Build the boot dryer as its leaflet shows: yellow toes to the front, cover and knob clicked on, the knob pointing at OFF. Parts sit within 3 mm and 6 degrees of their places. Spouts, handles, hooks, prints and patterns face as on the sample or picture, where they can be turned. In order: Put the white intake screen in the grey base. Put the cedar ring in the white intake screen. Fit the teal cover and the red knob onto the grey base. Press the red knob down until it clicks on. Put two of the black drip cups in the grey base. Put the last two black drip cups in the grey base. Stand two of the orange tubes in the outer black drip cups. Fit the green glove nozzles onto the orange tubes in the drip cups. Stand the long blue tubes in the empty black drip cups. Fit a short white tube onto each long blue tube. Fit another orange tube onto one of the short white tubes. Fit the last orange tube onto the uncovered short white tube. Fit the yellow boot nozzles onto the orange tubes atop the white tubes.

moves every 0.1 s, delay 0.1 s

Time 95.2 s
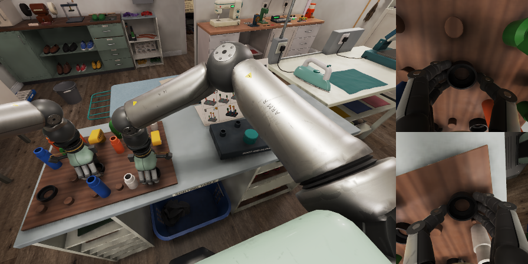C546 R452645332500600500511500401055t500464645i523529646m500536647r477529647e518536333 L393646337500600500469500595055t500537646i523471647m500464647r477470647e378539272

Rm500493499 Lt500491498
Rt500511498i500495499m500490499r500496499 Lt500490499i500504500m500512499r500504500
R502499499m500489499 Lm500513499r500505500
R503496500m500488499r500497500 L501495499t500490499
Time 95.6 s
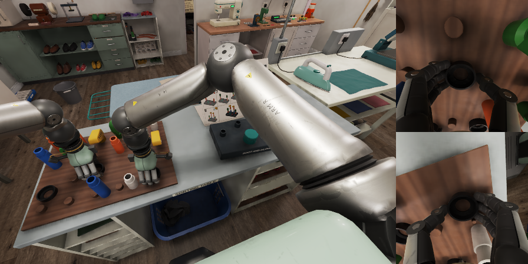C546 R452645332500600500511500401054t500465644i523530646m500537647r477530646e518536333 L393646337500600500469500595054t500535645i523470646m500462647r477469646e378539272

R506492503 L501489499
R513487508 L502478500500499500500
R522484513 L504470500
R532483520 L510465502500498500500
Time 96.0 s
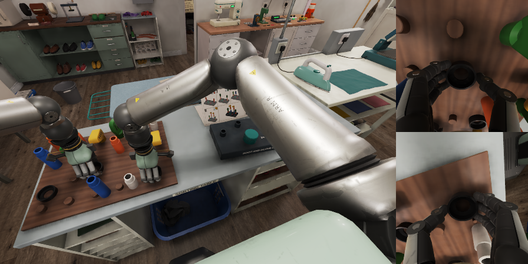C546 R456642334500600500511500401054t500465644i523530646m500537647r477530646e524533334 L393640337500600500468500595054t500535645i523471646m500463647r477470646e378535270

R540483525 L517464504500497500500
R544482528e538484506 L528469509500497500500
R545483529 L537477512500497500500
R544483530 L544482514500497501500e524492522
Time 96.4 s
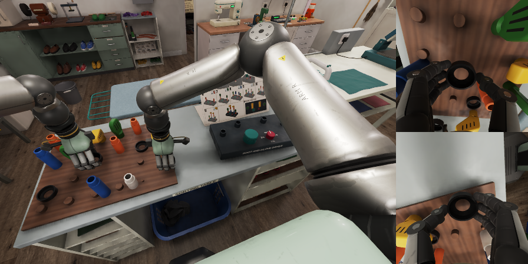C546 R472634345500600500511500401054t500465644i523530646m500537647r477530646e541526337 L402627340501600500465500594054t500535645i523471646m500463647r477470646e382529273

R544484529 L548486515500497500500e528494525
R544483529500501500500 L550488516500497500500e532493526
R545483528 L550488516500497500500e537488525
R544483528 L549487516500497500500e539488523
